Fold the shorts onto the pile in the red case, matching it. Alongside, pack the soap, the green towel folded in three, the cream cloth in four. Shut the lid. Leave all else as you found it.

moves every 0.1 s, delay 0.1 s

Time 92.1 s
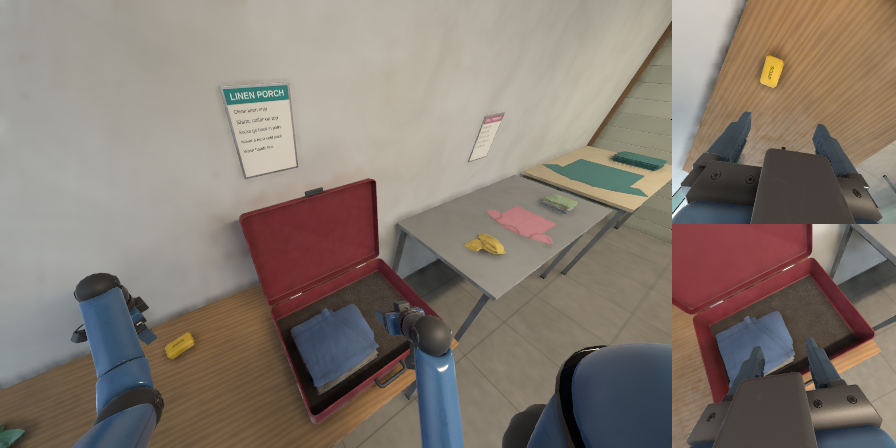C538 R541661343486574565598500521060e551660238 L349676335493600505581509442089e405637274 E488538

B489543467
B490541469
B491538471
B491533474
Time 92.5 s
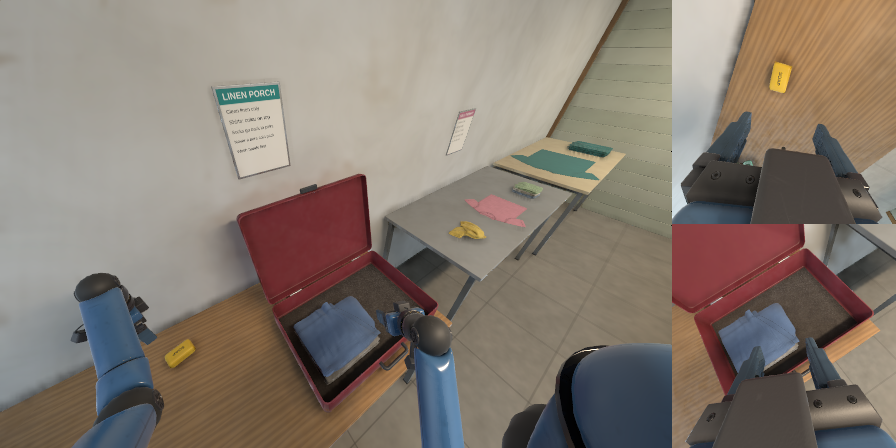C538 R541661343486574565598500521060e551660238 L349676335493600505581509442089e405637274 E488538

B492529478
B494524482
B495520485
B496514489
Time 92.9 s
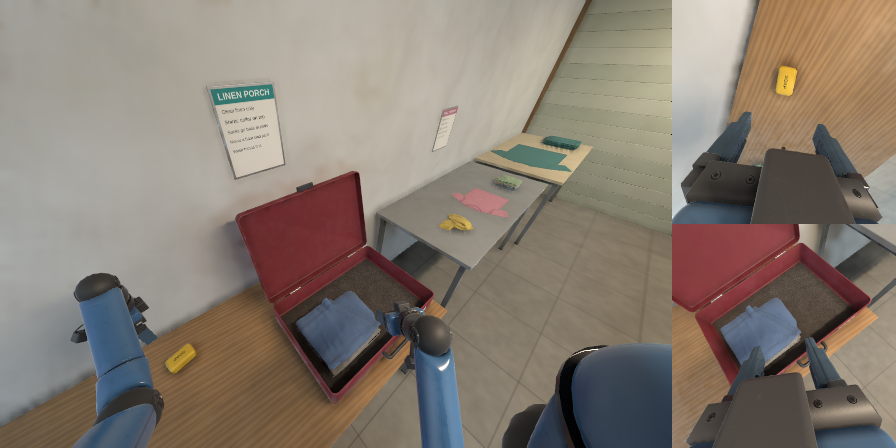C538 R541661343486574565598500521060e552660238 L349676335493600505581509442089e405637274 E488538

B497509493
hold
hold
hold
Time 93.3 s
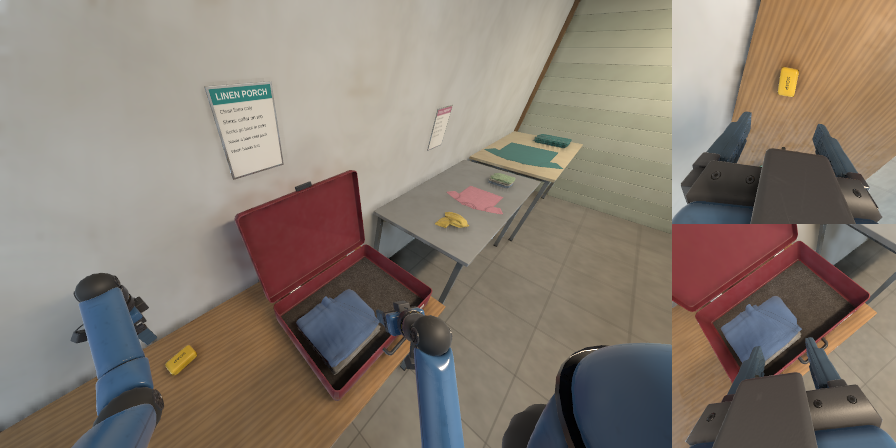C538 R541661343486574565598500521060e552660238 L349676335493600505581509442089e405637274 E488538

hold
hold
hold
hold
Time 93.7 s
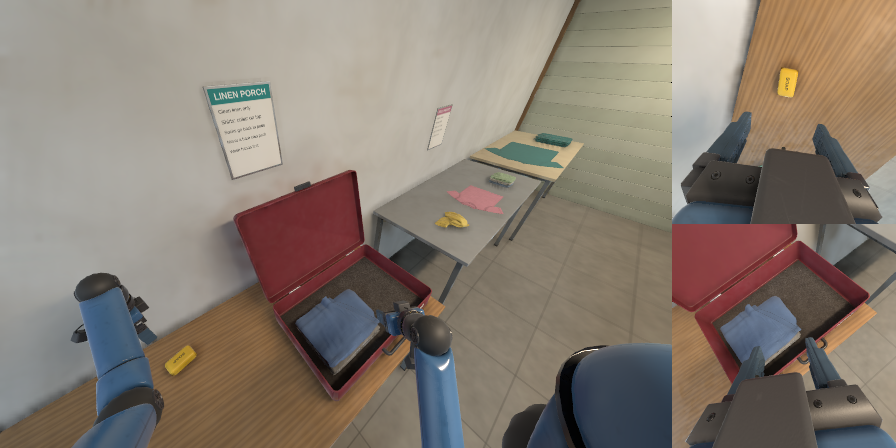C538 R541661343486574565598500521060e551660237 L349676335493600505581509442089e404637273 E488538

R500503500 L500503500
R501508500e500507500 L501508500e500507500
R501514500e500514501 L501513500e500514500
R500519500e500519501 L500518500e500519500
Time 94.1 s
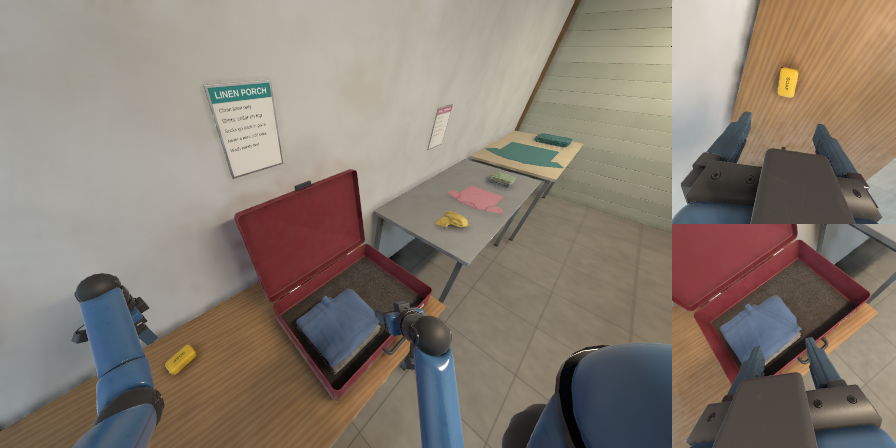C538 R541661343486574565598500521060e551660237 L349676335493600505581509442089e404637274 E488538

R499522500e500520499 L499522500e500520500
R500527500e500520496 L500527500e501522499
R500524500e500520497 L500525500e501521499
R500520499e500520499 L500521500e500520500
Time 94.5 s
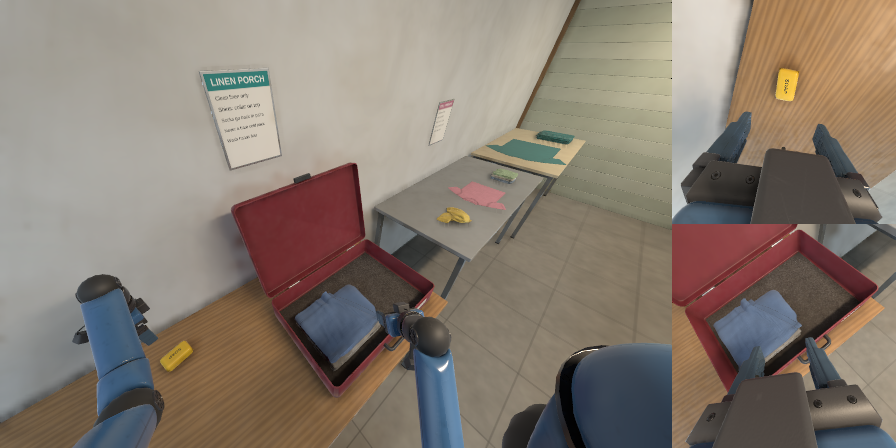C538 R541663343486575565598500521060e551660236 L349678335493600505581509442089e405637273 E488538

R500520499e500520500 L500519500e500520500
R501521500e500520500 L500520500e500521500
R500522500e500520500 L500522500e500521500
R500520500e500521501 L500521500e500521500
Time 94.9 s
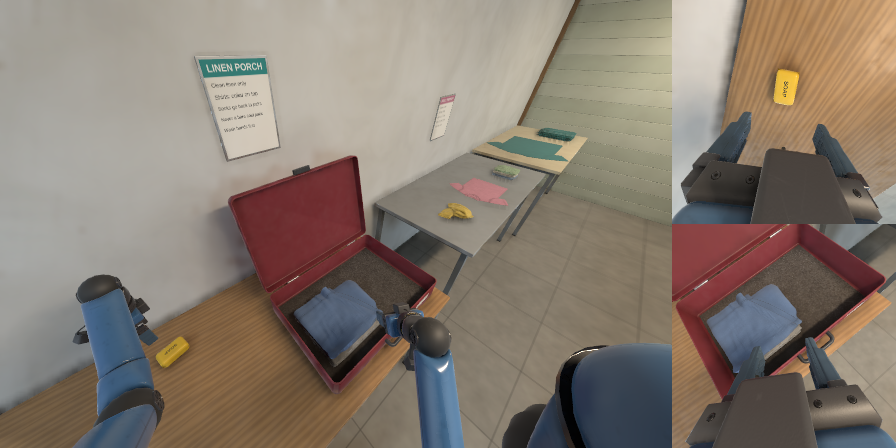C538 R540663343486574565598500521060e551660236 L348678335493600505581509442089e404637273 E488538

R500520500e500521501 L500520500e500521500
R500521500e500521501 L500521500e500521500
R500522500e500521500 L500521500e500521500
R500521500e500521500 L500521500e500521500
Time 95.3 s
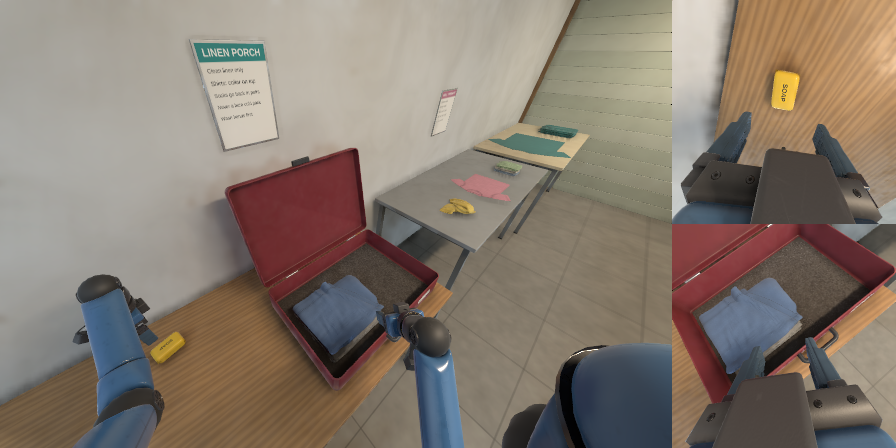C538 R540662343486574565598500521060e551660236 L349678335493600505581509442089e405637273 E488538

R500522500e500520500 L500522500e500521500
R500521500e500520500 L500521499e500521500
R500520500e500520500 L500520499e500520500
R500520500e500520500 L500520500e500520500
